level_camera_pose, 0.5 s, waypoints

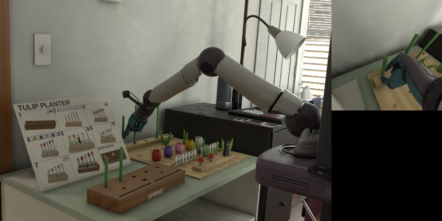R -155 410 1665, -45 89 -2, -5 0 100, 9, tips 15 30 124, 15 64 126, 7 43 74, -10 41 66, -21 39 60. Base. Camera 495, 1 17 98, 100 -5 0
R461602666455589498495500600009t500500500i500500500m500500500r500500500l500500500 B500500500

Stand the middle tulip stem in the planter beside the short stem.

R459604666454589498495500600003t500504500i501495500m500500499
